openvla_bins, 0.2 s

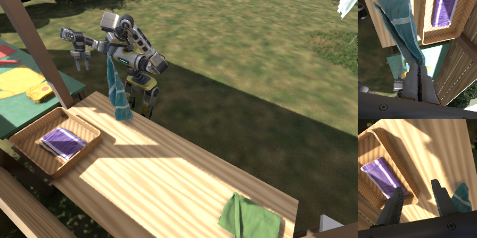R -678 -357 1271, -12 85 52, 67 -31 67, 45. L -384 -370 1014, -61 51 61, -60 21 -77, 3. Base. Camera 1936, 6 -66 -75

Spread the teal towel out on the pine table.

128 128 128 128 128 128 105 128 128 128 128 128 128 9 128 128 128
